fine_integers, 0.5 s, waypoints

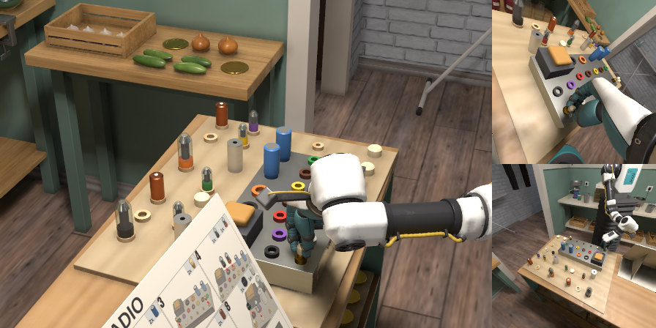R 494 -282 92, 1 1 -100, 1 -100 -1, 4, tips 9 37 124, 24 55 125, 7 57 125, -10 43 55, -22 42 50. Base. Camera 799 662 882, -18 -83 -53, -98 22 0
49444,-28155,9233,-31284,-170,-97,381,937,3721,12395,2419,5497,12537,671,5706,12480,-1001,4337,5544,-2179,4193,5050,0,0,0

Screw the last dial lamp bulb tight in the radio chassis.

49520,-28301,9342,-31129,4194,-3,0,1747,4839,12078,2205,5047,12357,581,5157,12280,-1034,4282,5554,-2128,4164,5114,14,-15,-2
